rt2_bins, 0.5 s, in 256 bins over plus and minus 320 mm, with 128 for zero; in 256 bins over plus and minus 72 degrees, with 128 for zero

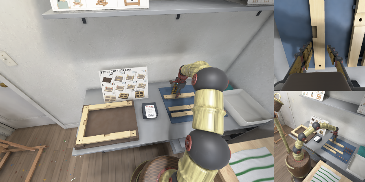R 685 -174 856, -1 0 -100, -99 -12 1, 50. Base. Camera 57 189 1615, 66 0 -75, -1 -100 0

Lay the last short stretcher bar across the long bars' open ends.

0 128 128 120 128 128 128 159 128 128 128
